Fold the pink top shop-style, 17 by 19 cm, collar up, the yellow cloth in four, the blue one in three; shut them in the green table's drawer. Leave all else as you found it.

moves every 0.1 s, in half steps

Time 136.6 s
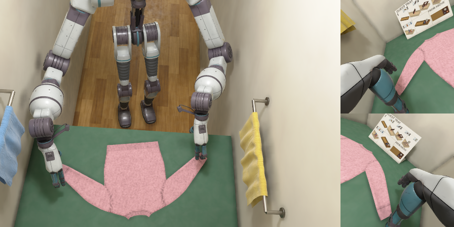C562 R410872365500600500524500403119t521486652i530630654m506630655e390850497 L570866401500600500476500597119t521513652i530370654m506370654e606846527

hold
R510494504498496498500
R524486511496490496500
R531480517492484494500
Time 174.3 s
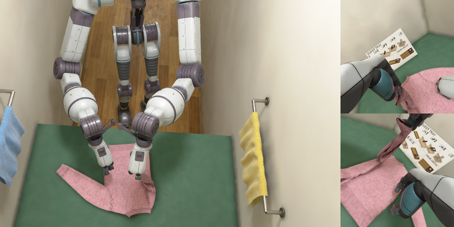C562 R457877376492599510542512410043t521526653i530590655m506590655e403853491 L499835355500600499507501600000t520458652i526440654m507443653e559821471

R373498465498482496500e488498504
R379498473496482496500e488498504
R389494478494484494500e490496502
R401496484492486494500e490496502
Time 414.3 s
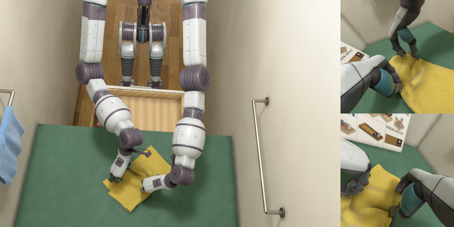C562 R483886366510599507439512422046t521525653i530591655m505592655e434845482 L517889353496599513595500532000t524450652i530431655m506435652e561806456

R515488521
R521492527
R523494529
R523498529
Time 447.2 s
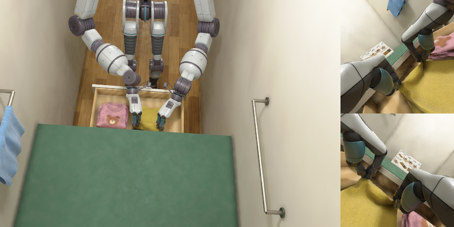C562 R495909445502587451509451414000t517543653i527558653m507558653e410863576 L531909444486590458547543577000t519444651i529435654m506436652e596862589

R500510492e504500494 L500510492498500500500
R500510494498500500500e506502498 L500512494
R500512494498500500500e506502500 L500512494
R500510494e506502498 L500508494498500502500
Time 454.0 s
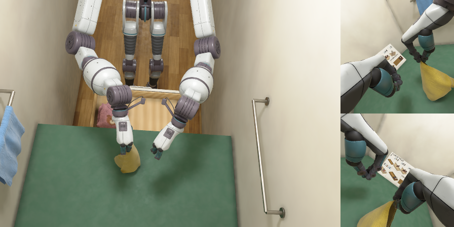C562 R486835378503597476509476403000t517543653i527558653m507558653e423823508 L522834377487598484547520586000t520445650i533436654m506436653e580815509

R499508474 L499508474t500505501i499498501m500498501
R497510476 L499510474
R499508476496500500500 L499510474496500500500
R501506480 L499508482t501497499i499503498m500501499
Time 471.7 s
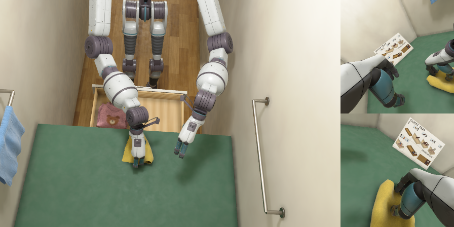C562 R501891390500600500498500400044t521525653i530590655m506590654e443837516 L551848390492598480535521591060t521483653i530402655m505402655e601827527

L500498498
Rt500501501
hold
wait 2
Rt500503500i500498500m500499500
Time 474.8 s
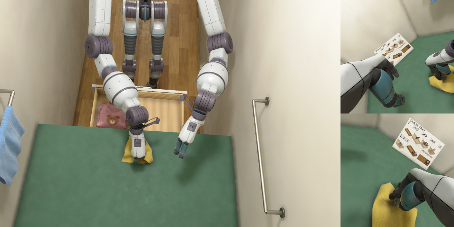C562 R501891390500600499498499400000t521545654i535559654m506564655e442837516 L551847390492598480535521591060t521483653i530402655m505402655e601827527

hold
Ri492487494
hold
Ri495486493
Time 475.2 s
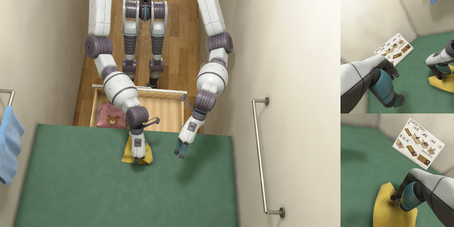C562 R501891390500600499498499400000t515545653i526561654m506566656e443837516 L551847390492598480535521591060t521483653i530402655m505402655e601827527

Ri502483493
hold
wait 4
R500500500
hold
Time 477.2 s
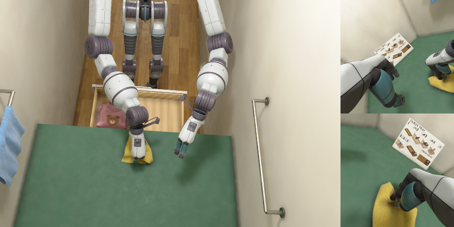C562 R501891390500600499498499400000t517545654i530560654m506566656e442837517 L551847390492598480535521591060t521483653i530402655m505402655e601827527

R500492500e492498498
R500482500498500500500e488498498
R498474500496500500500
R496470500496500500500
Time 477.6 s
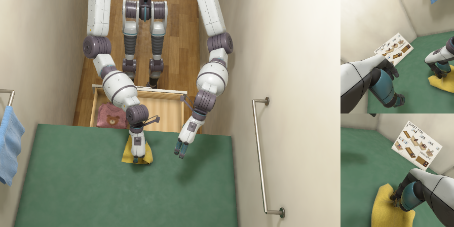C562 R501888390500600498498498400000t517545654i530560654m506566656e440837516 L551847389492598480535521591060t521483653i530402655m505402655e601827527

R496468502496500500500
R496466502494500500500
R496462500492500502500
R494460500490500502500
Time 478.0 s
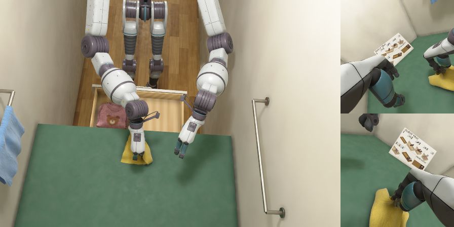C562 R500879390500600492498492400000t517545654i530560654m506566656e438837517 L551847390492598480535521591060t521483653i530402655m505402655e601827527

R492462502490500500500
R492464502492500500500
R492464500492500500500
R490464500490500500500
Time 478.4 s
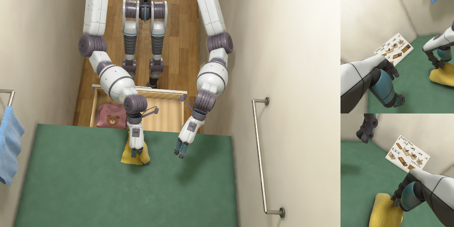C562 R498870390500599485498485401000t517545654i530560654m506566656e434838518 L551847390492598480535521591060t521483653i530402655m505402655e601827527

R490470500492500502500
R490472500494500502500e484496499
R492474498494500500500e484496499
R492478500494500500500
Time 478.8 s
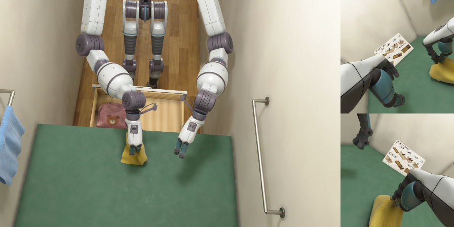C562 R496864390500598480498480402000t517545654i530560654m506566656e431838519 L551847389492598480535521591060t521483653i530402655m505402655e601827527

hold
R498496500
hold
hold
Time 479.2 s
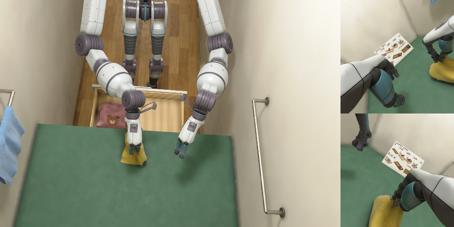C562 R495863390500598479498479402000t517545654i530560654m506566656e430838519 L551847390492598480535521591060t521483653i530402655m505402655e601827527

R496486498496500500500
R492470498494500500500
R488462498492500500500
R490462498492500500500
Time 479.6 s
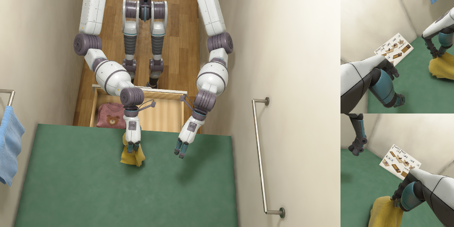C562 R494857389500597474498474403000t517545654i530560654m506566656e428838519 L551847389492598480535521591060t521483653i530402655m505402655e601827527

R490460496492500500500
R488454494492500500500
R486448493490500502500
R486446495488500502500e480490495
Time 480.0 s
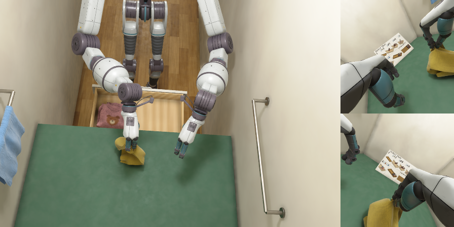C562 R491846387499594467498467406000t517545654i530559654m506566656e426837519 L551847389492598480535521591060t521483653i530402655m505402655e601827527

R486444495488500500500
R486442493488500500500
R486440493486500499500
R486440493486500499500
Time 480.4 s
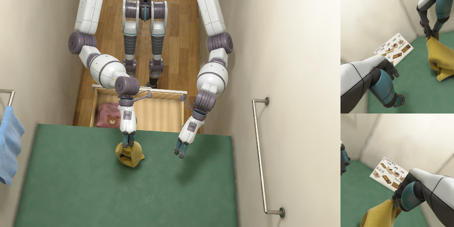C562 R488833386500591458498458409000t517545654i530559654m506566656e422835518 L551847390492598480535521591060t521483653i530402655m505402655e601827527

R486444493486500501500
R488444492486500501500e488488494
R490448492488500500500e488488494
R492450494488500500500e492490494
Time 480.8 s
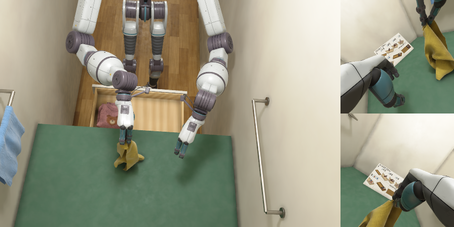C562 R486821384499586449499449414000t517545654i530559654m506566656e420832517 L551847389492598480535521591060t521483653i530402655m505402655e601827527

R492460494490502500500e494494496
R492462494490502500500
R494462494490500502500
R494466496492500502500
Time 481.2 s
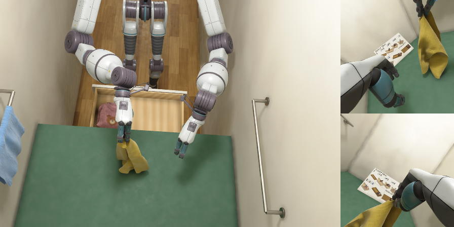C562 R484813382499583444498444417000t517545654i530559654m506566656e419831516 L551847389492598480535521591060t521483653i530402655m505402655e601827527

R496480498494500500500
hold
hold
hold
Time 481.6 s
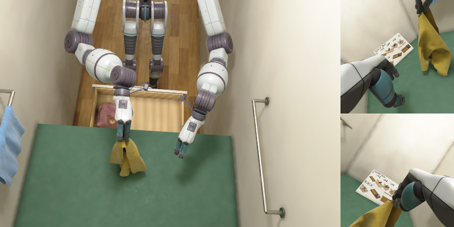C562 R484811382499581442498442419000t517545654i530559654m506566656e418831516 L551847390492598480535521591060t521483653i530402655m505402655e601827527

hold
hold
hold
R500500498
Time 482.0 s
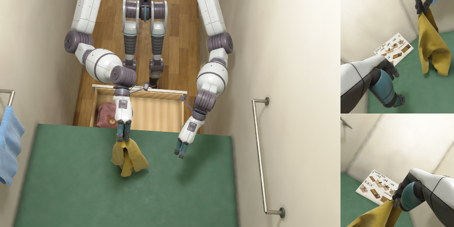C562 R484811382499581442498442419000t517545654i530559654m506566656e418831516 L551847390492598480535521591060t521483653i530402655m505402655e601827527

hold
hold
hold
R500500500
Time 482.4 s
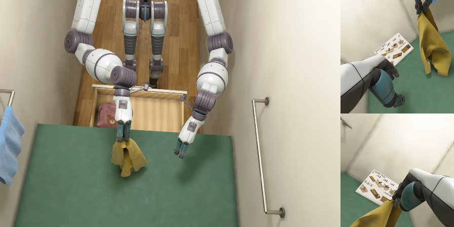C562 R484811381499581442498442419000t517545654i530559654m506566656e418831516 L551847390492598480535521591060t521483653i530402655m505402655e601827527

hold
hold
hold
R498488500498500500500 L496500500498502502500t500503500i500497500m501497500
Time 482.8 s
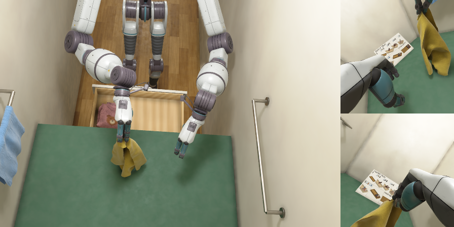C562 R484811381499581442498442419000t517545654i530559654m506566656e418831516 L550847389492598480536522591060t521483653i530402655m505402655e601827527

R496476498496500500500 L490498500494504504500t500505500i500495500m501495500
R494470498494500500500 L488498500492506504500i500495500
R494470498494500500500 L486498499490506506500
R492466496492500500500 L486498501490506506500
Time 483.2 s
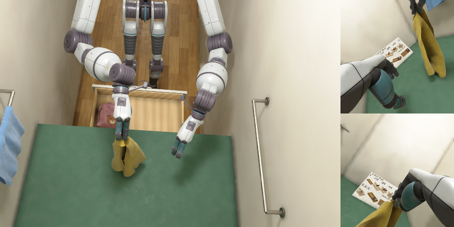C562 R483805381499579439498439421000t517545654i530559654m506566655e418830515 L548847389489596475538527588069t521487653i530397655m506397655e601829529

R492460496492500502500 L484498501490508506500
R492456498492500502500e488486492 L482496499488510508500
R490454498490500500500e488486492 L480498499488510508500
R490456496490500500500 L478498499488510508500
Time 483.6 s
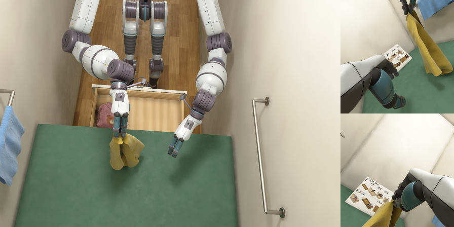C562 R481795380498574433498433426000t517545654i530559654m506566655e416827513 L543846389482593467543538582070t521487653i530397655m506397655e601831531

R490454494490500500500 L478498499488510508500
R490452496490500500500 L480498499488510508500
R490454496490500500500 L480500499488508508500
R490458496490500500500 L482498499488508508500
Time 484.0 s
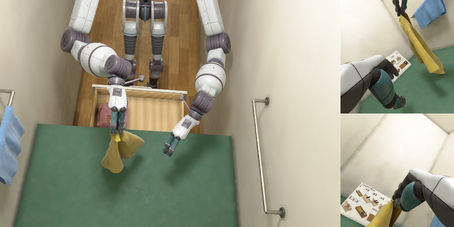C562 R479784378499569428498428431000t517545654i530559654m506565655e415825511 L538846388474588460546548575070t521487653i530397655m506397655e601833533

R490460496492500502500 L482496499488508508500
R492464498492500502500e490486494 L486498499490508506500
R494468498492500500500 L486500499492506506500
R494472498494500500500 L488500500492506506500
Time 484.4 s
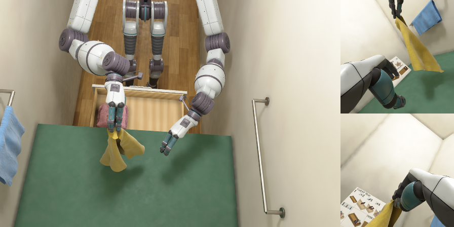C562 R477776377498565424499424435000t517545654i530559654m506565655e414822510 L535845388468583455548555569070t521487653i530397655m506397655e600834534

R496476498494500500500 L490502500492506504500
R498484498 L494500500
hold
hold
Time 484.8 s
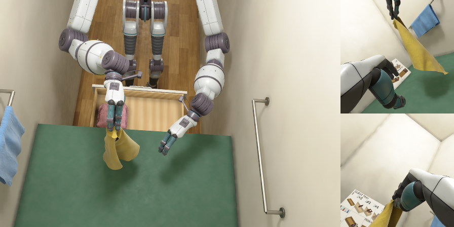C562 R477774377498564423499423436000t517545654i530559654m506565655e414822509 L533845388466582453548558566070t521487653i530397655m506397655e600835534

hold
hold
hold
R500500498
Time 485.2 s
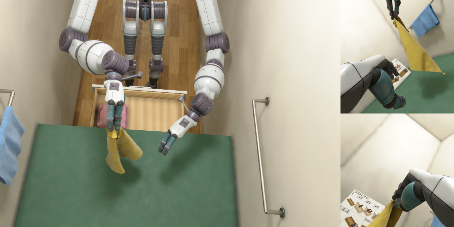C562 R477774377498564423499423436000t517545654i530559654m506565655e414822510 L533845388466582453548558566070t521487653i530397655m506397655e600835534

hold
hold
hold
hold
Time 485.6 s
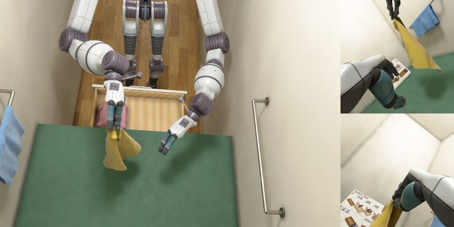C562 R477774377498564423499423436000t517545654i530559654m506565655e414822509 L533845388466582453548558566070t521487653i530397655m506397655e600835534

hold
hold
hold
hold
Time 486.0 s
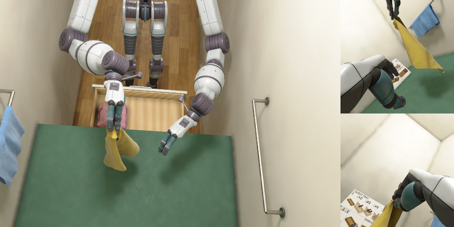C562 R477774377498564423499423436000t517545654i530559654m506565655e414822509 L533845388466582453548558566070t521487653i530397655m506397655e600835534

hold
hold
hold
hold
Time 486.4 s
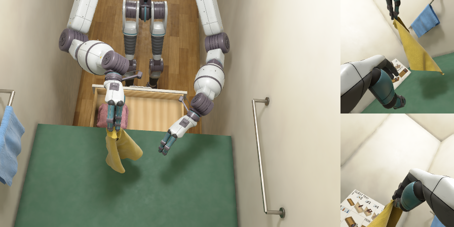C562 R477774377498564423499423436000t517545654i530559654m506565655e414822509 L533845388466582453548558566070t521487653i530397655m506397655e600835534

hold
hold
hold
hold
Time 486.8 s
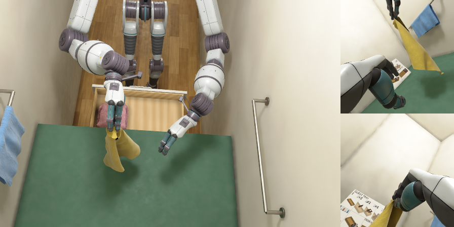C562 R477774377498564423499423436000t517545654i530559654m506565655e414822509 L533845388466582453548558566070t521487653i530397655m506397655e600835534

hold
hold
hold
hold
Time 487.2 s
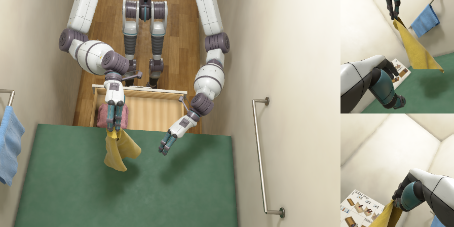C562 R477774377498564423499423436000t517545654i530559654m506565655e414822509 L533845388466582453548558566070t521487653i530397655m506397655e600835534

hold
hold
hold
hold
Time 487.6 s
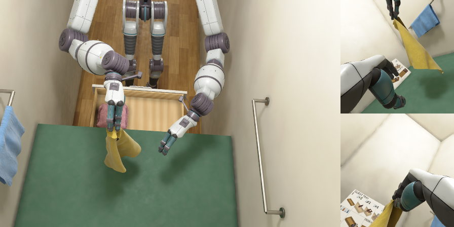C562 R477774377498564423499423436000t517545654i530559654m506565655e414822509 L533845388466582453548558566070t521487653i530397655m506397655e600835534

hold
hold
hold
hold
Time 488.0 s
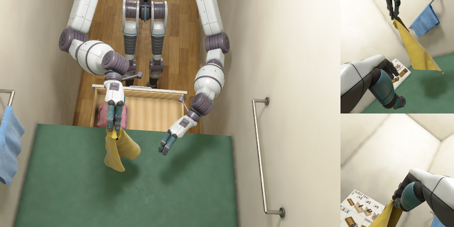C562 R477774377498564423499423436000t517545654i530559654m506565655e414822509 L533845388466582453548558566070t521487653i530397655m506397655e600835534

hold
hold
hold
hold
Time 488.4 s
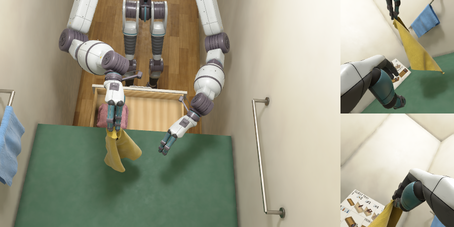C562 R477774377498564423499423436000t517545654i530559654m506565655e414822509 L533845388466582453548558566070t521487653i530397655m506397655e600835534

hold
hold
hold
hold
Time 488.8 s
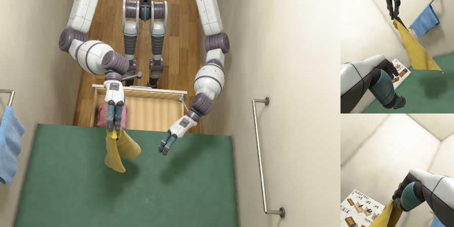C562 R477774377498564423499423436000t517545654i530559654m506565655e414822509 L533845388466582453548558566070t521487653i530397655m506397655e600835534

hold
hold
hold
hold
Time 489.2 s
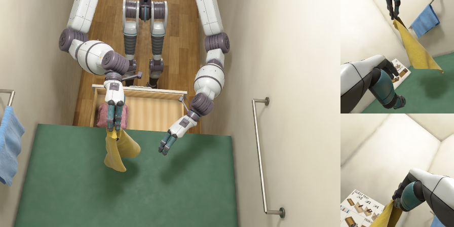C562 R477774377498564423499423436000t517545654i530559654m506565655e414822509 L533845388466582453548558566070t521487653i530397655m506397655e600835534

hold
hold
hold
hold
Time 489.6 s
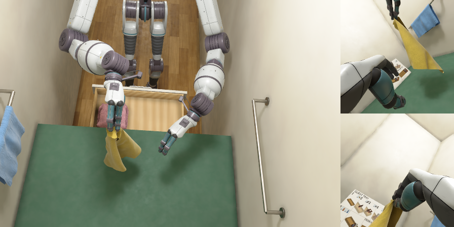C562 R477774377498564423499423436000t517545654i530559654m506565655e414822509 L533845388466582453548558566070t521487653i530397655m506397655e600835534

hold
hold
hold
hold
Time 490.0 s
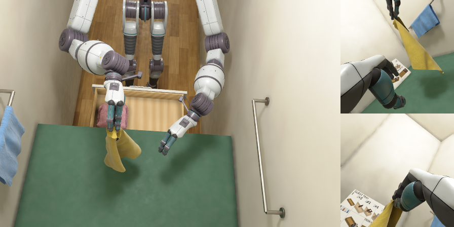C562 R477774377498564423499423436000t517545654i530559654m506565655e414822509 L533845388466582453548558566070t521487653i530397655m506397655e600835534

hold
hold
hold
hold
hold
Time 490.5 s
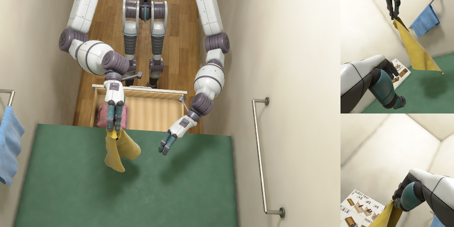C562 R477774377498564423499423436000t517545654i530559654m506565655e414822509 L533845388466582453548558566070t521487653i530397655m506397655e600835534

R500498500e508506500
Re530520505
Re546530510
Re554532510
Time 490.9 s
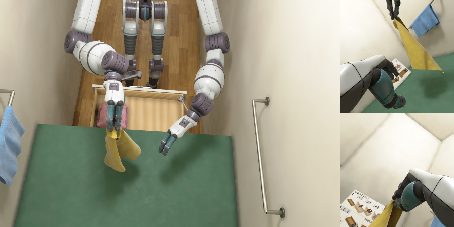C562 R477773377499564423499423436000t517545654i530559654m506565655e420825510 L533845388466582453548558566070t521487653i530397655m506397655e600835534

R500500500e552530510
Re532518507
hold
hold
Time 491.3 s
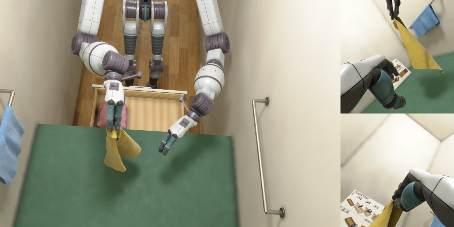C562 R477773377498564423499423436000t517545654i530559654m506565655e426829512 L534844388466582453548558566070t521487653i530397655m506397655e600835534

hold
hold
hold
hold
